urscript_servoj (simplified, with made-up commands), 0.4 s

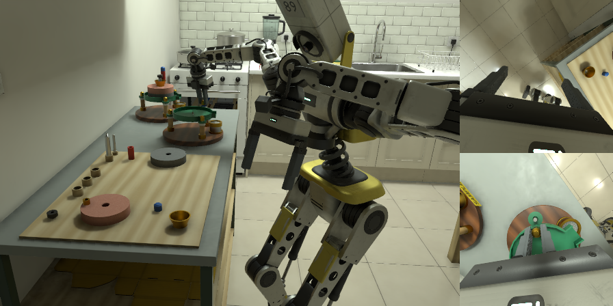R joints 60 117 -73 81 -89 88 114, 130 -703 148, -22 -13 -97, -53 85 1, 18. L joints 129 67 -107 123 97 -91 -114, 396 280 253, 30 6 -95, 21 -98 0, 110. Torso joints 388. Base. Camera 776 880 575, -41 -83 -37, -90 44 2
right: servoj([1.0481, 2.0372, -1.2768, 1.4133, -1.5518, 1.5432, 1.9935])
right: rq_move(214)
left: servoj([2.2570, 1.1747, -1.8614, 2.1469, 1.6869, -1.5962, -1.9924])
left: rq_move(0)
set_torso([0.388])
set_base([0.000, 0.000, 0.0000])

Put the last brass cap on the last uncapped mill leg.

right: servoj([1.0542, 2.0570, -1.3355, 1.3914, -1.5436, 1.4895, 1.9518])
right: rq_move(255)
set_base([0.000, 0.000, 0.0002])
